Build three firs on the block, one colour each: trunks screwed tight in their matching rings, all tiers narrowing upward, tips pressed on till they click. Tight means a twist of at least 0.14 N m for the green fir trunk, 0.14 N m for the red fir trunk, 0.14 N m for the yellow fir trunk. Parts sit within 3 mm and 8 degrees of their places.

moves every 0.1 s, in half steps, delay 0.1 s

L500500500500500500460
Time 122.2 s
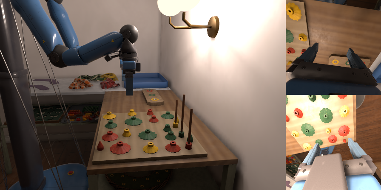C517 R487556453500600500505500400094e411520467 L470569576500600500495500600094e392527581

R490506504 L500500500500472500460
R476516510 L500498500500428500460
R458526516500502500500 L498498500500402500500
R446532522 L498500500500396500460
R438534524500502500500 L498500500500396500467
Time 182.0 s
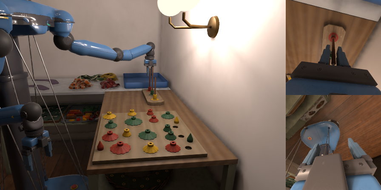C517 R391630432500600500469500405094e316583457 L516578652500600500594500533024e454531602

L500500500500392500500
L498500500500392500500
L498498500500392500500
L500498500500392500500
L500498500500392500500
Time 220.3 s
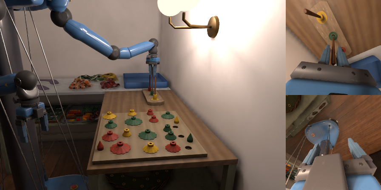C517 R391598432500600500469500405094e316550457 L520571622500600500408500539024e451526583

L500500500500392500500
L500498500500392500500
L500498500500392500500
L500500500500392500500
L498500500500392500500
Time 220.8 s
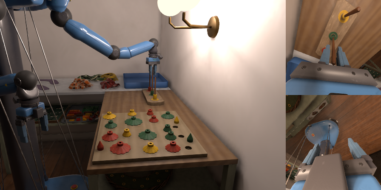C517 R391598432500600500469500405094e316550457 L520571622500600500420499441024e451525584

L500500500502392500500
L500500500502392500500
L492498500500418500500
L480496502500462500500
L466498504500490498500
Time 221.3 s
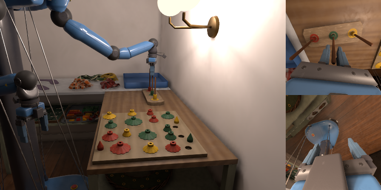C517 R391598432500600500469500405094e316550457 L518570622500600500485500401024e450527583

L454502506500500496500
L458514496498504494500
L476532478498506488500
L486540454498508488500
L486532426498510492500
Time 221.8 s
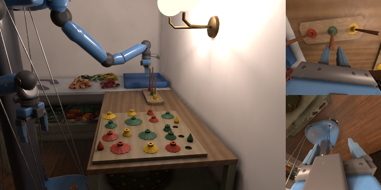C517 R390598432500600500469500405094e316551457 L509576618508600499482500402024e439540579

L496524414500512498500
L520524420500514502500
L532512436500514506500
L528494454502512512500
L522486468504510512500
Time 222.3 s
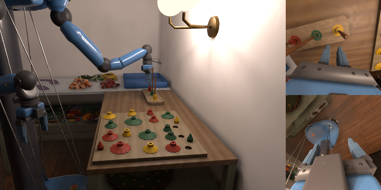C517 R391598432500600500469500405094e316550457 L513580599504600499470500405024e440543570

L522488478502506508500
L518494488
L508496496500500502500
hold
hold
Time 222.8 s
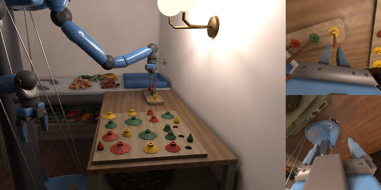C517 R390598432500600500469500405094e316550457 L517578596500600500468500405024e444540569

L500500500
hold
hold
L500500500
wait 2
L512500496
L526500492
L530500490
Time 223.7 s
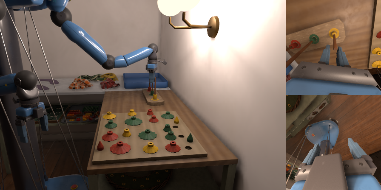C517 R390598432500600500469500405094e316550457 L519579595500600500468500405024e447538569

L528500492502500500476
L516500494500496498500
L504500498500494498500
hold
L500498500
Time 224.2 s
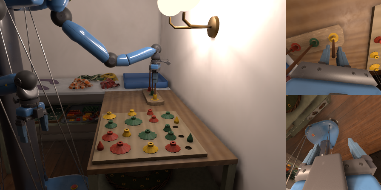C517 R391598432500600500469500405094e316550457 L523579594500600500470500404015e449536568

hold
hold
hold
hold
L500498500500546500500
L500498500500592500500
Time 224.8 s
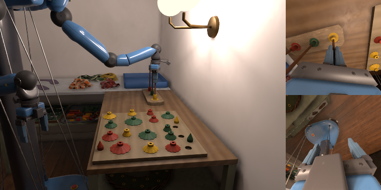C517 R390598432500600500469500405094e316550457 L523579594500600500457500410009e449536568

L500498500500606500500
L500498500500608500500
L500498500500608500500
L500498500500608500500
L500498500500608500500
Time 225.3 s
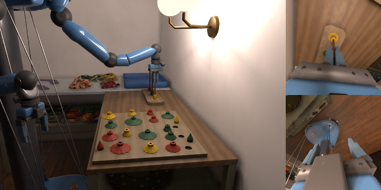C517 R391598432500600500469500405094e316550457 L523579594500600500401500490009e449536568

L500498500500608500500
L500498500500610500500
L500498500500610500500
L500498500500608500500
L500498500502608500500
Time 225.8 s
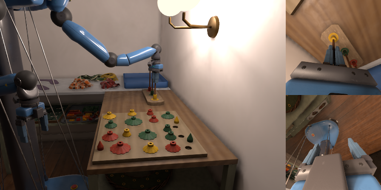C517 R391598432500600500469500405094e316550457 L523579594500600500441500580009e449536568

L498498500502610500500
L498498500500608500500
L500498500500608500500
L500498500500608500500
L498498500500610500500
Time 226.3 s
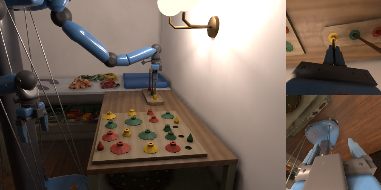C517 R391598432500600500469500405094e316550457 L523579594500600500539500592009e449536568

L498498500500610500500
L500498500500608500500
L500498500500608500500
L500498502500608500500
L500498502500608500500
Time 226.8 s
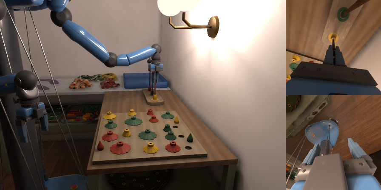C517 R391598432500600500469500405094e316550457 L523579594500600500599500513009e449536568

L500498502500608500500
L500498500500602500515
L500498500500566500500
L500498500500526500500
L498498500500504500500
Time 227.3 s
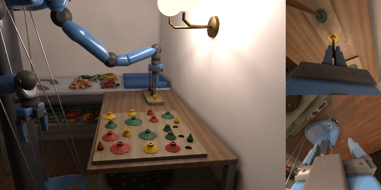C517 R391598432500600500469500405094e316550457 L523579594500600500584500445024e449536568

L498500500500488500500
L500500500500450500500
L500500500500412500500
L500500500500396500500
L500500500500392500500
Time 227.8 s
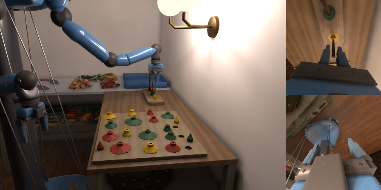C517 R391598432500600500469500405094e316550457 L523579594500600500600500498024e449536568

L500498500500392500500
L498498500500392500500
L498498500500392500500
L500500500500392500500
L500500500500392500500
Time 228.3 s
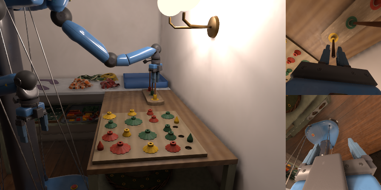C517 R391598432500600500469500405094e316550457 L523579594500600500552500585024e449536568

L500500500500392500500
L500500500500392500500
L500498500500394500500
L500498500500392500500
L500500500500392500500
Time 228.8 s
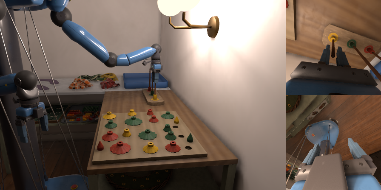C517 R391598432500600500469500405094e316550457 L523579594500600500454500589024e449536568

L500500500500392500500
L500500500500392500500
L500500500500392500500
L500500500500392498500
L498498500500392498500
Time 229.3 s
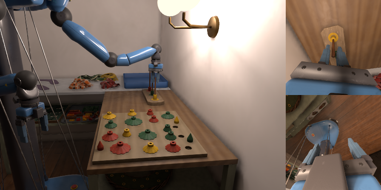C517 R391598432500600500469500405094e316550457 L523579594500600500400500507024e449536568

L498498500500392500500
L500498500500392500500
L500500498500392500500
L500500498500392500500
L500500500500398500476
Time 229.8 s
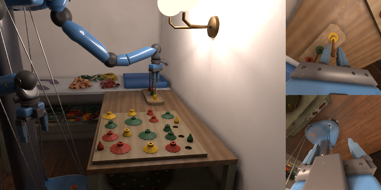C517 R391598432500600500469500405094e316550457 L523579594500600500443500418024e449536568

L500500500500434500500
L500500500500474500500
hold
L500498500
hold
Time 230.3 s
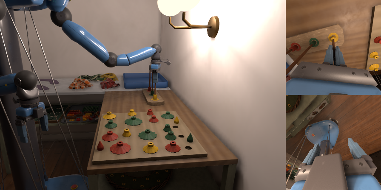C517 R391598432500600500469500405094e316550457 L523579594500600500470500404009e449536568

hold
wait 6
L498496500500546500500
L498496500500592500500
L500496500500606500500
L500496500500608500500
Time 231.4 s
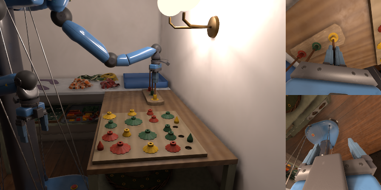C517 R391598432500600500469500405094e316551457 L523579594500600500432500427009e449536568

L500496500500610500500
L500496500500608500500
L498496500500608500500
L498496500500608500500
L498496500500608500500
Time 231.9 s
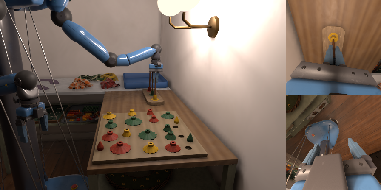C517 R391598432500600500469500405094e316551457 L523579594500600500402500521009e449536568

L498496500500610500500
L500496500500610500500
L500496500500608500500
L500496500500608500500
L498496500500610500500
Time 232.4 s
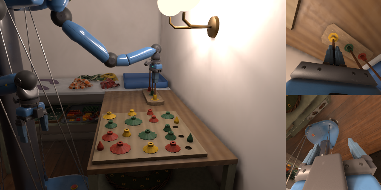C517 R391598432500600500469500405094e316550457 L523579594500600500468500595009e449536568

L498496500500610500500
L498496500500608500500
L500496500500608500500
L500496500500608500500
L498496500502608500500
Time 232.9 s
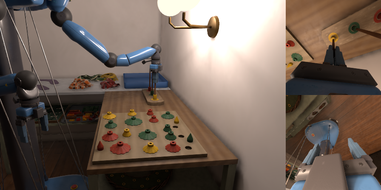C517 R391598432500600500469500405094e316550457 L523579594500600500565500576009e449536568

L498496500502610500500
L500496500500608500500
L500496502500608500500
L498496500500610500500
L498496500500602500515
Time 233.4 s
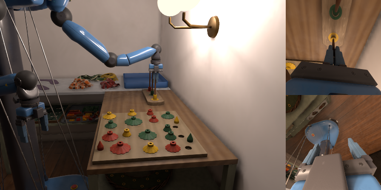C517 R391598432500600500469500405094e316550457 L523579594500600500598500482009e449536568

L498496500500566500500
L500496500500526500500
L500496500500504500500
L500496500500488500500
L498498500500450500500
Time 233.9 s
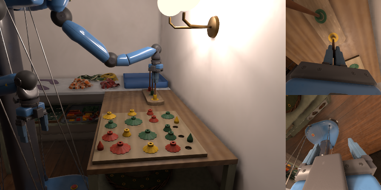C517 R391598432500600500469500405094e316550457 L523579594500600500584500446024e449535568

L498500500500412500500
L498502500500394500500
L500500500500392500500
L500500500500392500500
L500498500500392500500
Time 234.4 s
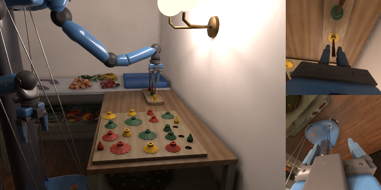C517 R391598432500600500469500405094e316550457 L523579594500600500596500529024e449536568

L500500500500392500500
L500500500500392500500
L500500498500392500500
L500498500500394500500
L498498500500392500500
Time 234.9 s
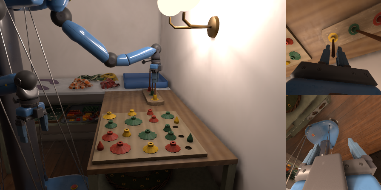C517 R391598432500600500469500405094e316550457 L523579594500600500524500597024e449536568

L498500500500392500500
L500500500500392500500
L500498500500392500500
L500498500500392500500
L500500500500392498500
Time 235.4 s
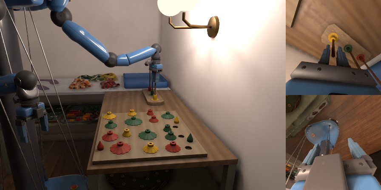C517 R391598432500600500469500405094e316550457 L523578594500600501429499571024e449536568

L500500500500392498500
L500500500500392500500
L500500500500392500500
L500500500500392500500
L500500500500392498500
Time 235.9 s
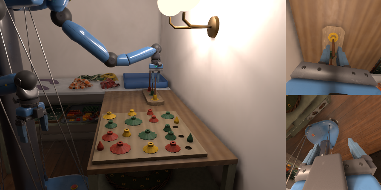C517 R391598432500600500469500405094e316550457 L523579594500600501403500475024e449536568

L500498500500392498500
L498498500500394500500
L498498500500400500476
L500500500500434500500
L500500500500472500500
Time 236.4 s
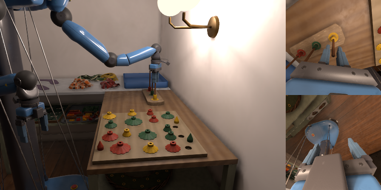C517 R390598432500600500469500405094e316550457 L523579594500600500465500406024e449536568

hold
hold
hold
hold
hold
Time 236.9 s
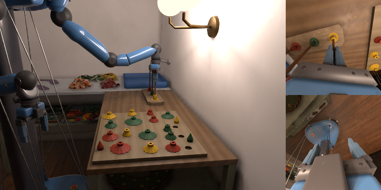C517 R391598432500600500469500405094e316550457 L523579594500600500470500404009e449536568

hold
L500500500500546500500
L500500500500592500500
L500500500500606500500
L500500500500608500500
L500500500500608500500
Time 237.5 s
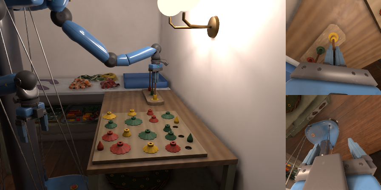C517 R391598432500600500469500405094e316550457 L523579594500600500413500451009e449536568

L500500500500608500500
L500500500500608500500
L498500498500610500500
L498500498500610500500
L500498500500610502500
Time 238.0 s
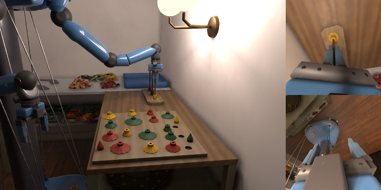C517 R391598432500600500469500405094e316550457 L523579594500600500413500550009e449536568

L498498500500608502500
L498498500500608500500
L498498500500608500500
L500498500500608500500
L500498500500610500500
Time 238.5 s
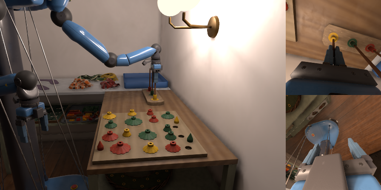C517 R391598432500600500469500405094e316550457 L523579594500600500498500600009e449536568

L498498500500610500500
L498498500500608500500
L500498500500608500500
L500498500500608500500
L500498500500608500500
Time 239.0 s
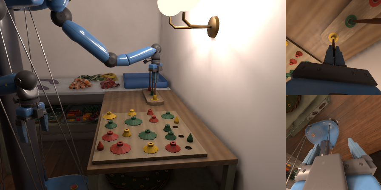C517 R391598432500600500469500405094e316550457 L523579594500600500585500552009e449536568

L500498502500608500500
L500498502500610500500
L500498502502610500500
L500498502500602500515
L500498502500566500500
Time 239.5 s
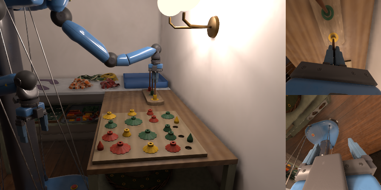C517 R391598432500600500469500405094e316550457 L523579594500600500589500455009e449536568

L500498500500526500500
L500498500500504500500
L498500500500488500500
L498500500502450500500
L500500500502412500500
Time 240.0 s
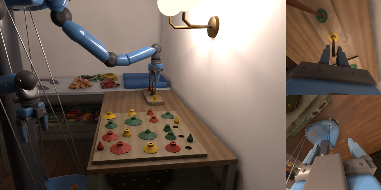C517 R391598432500600500469500405094e316550457 L523579594500600500591500460024e449536568

L500500498500394500500
L500500500500392500500
L500500500500392500500
L500498500500392500500
L500498500500392500500
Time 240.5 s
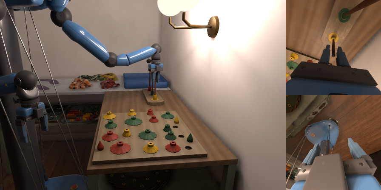C517 R391598432500600500469500405094e316550457 L523579594500600500582500557024e449536568

L500500500500392500500
L498500500500392500500
L498500500500392500500
L500500500500392500500
L500500500500392500500
